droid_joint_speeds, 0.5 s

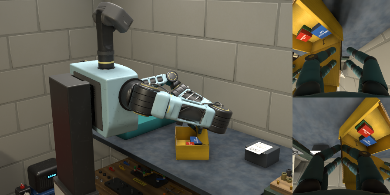R joints 69 29 -83 111 40 -91 -11, 502 -56 1020, 52 -4 -85, -1 100 -6, 0, tips 19 -7 131, 19 7 131, -19 9 130, -19 -6 131. L joints 55 27 -39 57 80 -71 -151, 656 161 1010, 28 -61 -74, 93 36 6, 24, tips 19 20 131, 19 -20 131, -19 -20 131, -19 21 131. Torso joints 799. Base. Camera -580 -1222 1669, 53 79 -30, 83 -56 -1

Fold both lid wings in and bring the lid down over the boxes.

[0.00, -0.03, -0.03, 0.00, -0.06, -0.04, 0.05, 1.00, 0.000, 0.000, 0.000, 0.000, 0.000, 0.000, 0.000, 0.000, 0.000, 0.000, 0.000, 0.000, -0.02, 0.01, 0.01, 0.02, 0.01, 0.00, -0.03, 0.91, 0.000, -0.011, 0.000, 0.000, 0.011, 0.000, 0.000, 0.012, 0.000, 0.000, -0.009, 0.000, 0.000, 0.000, 0.000, 0.000]
